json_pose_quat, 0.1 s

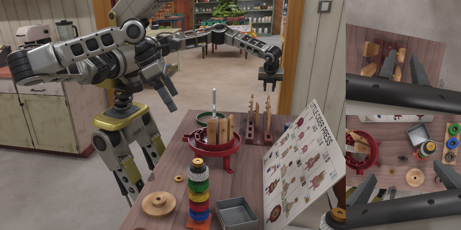R 426 -296 1126, 37 20 -91, 48 -87 0, 110. L 536 443 933, -9 41 -91, 98 22 0, 28. Base. Camera 802 -896 1394, -49 77 -41, 86 51 -6
{"right": {"position": [0.426, -0.296, 1.126], "rotation": [0.054, -0.945, -0.245, -0.211], "gripper": 0.110}, "left": {"position": [0.536, 0.443, 0.933], "rotation": [0.169, -0.610, -0.762, -0.136], "gripper": 0.028}, "base": [0.000, 0.000, 0.000]}

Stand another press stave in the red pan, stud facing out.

{"left": {"position": [0.536, 0.447, 0.923], "rotation": [0.171, -0.597, -0.773, -0.132]}}
